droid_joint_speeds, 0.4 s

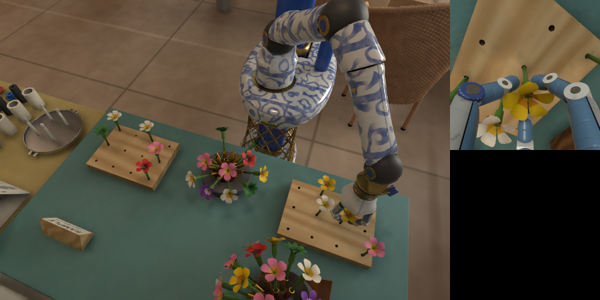R joints -35 48 6 88 -6 44 41, 469 334 90, 1 1 -100, 100 5 1, 18, tips 0 -16 147, 15 8 147, -14 8 147. Torso joints 565. Base. Camera 899 139 867, -55 -22 -81, -36 93 -1

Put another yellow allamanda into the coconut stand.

[0.00, 0.00, 0.00, 0.00, 0.00, 0.00, 0.00, 1.00, 0.000, 0.015, -0.005, -0.021, -0.012, -0.008, 0.022, -0.012, -0.008, 0.000, 0.000, 0.000, 0.000]
